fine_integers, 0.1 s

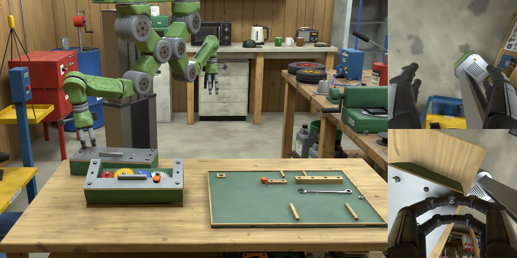R 62 -470 929, 8 9 -99, -76 65 0, 8, tips 18 -13 129, 18 11 129, -18 7 126, -18 -6 126. L 69 468 978, 0 0 -100, 66 -76 0, 126, tips 18 74 147, 18 -74 147, -18 -74 147, -18 74 147. Base. Camera 1211 -1559 1498, -50 81 -31, 85 53 0
6179,-46970,92909,-12622,27521,794,812,1804,-1270,12873,1842,1142,12908,-1842,659,12599,-1842,-621,12613,6934,46790,97818,-29422,-10978,39,12610,1842,7400,14657,1842,-7407,14654,-1842,-7407,14654,-1842,7407,14654,0,0,0

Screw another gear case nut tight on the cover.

6708,-47721,92906,-5819,29631,367,0,1807,-380,12476,1842,-159,12217,-1842,-141,12309,-1842,179,12321,6945,46772,97820,-29413,-10976,33,12610,1842,7402,14656,1842,-7410,14652,-1842,-7410,14653,-1842,7410,14653,-16,-2,-1
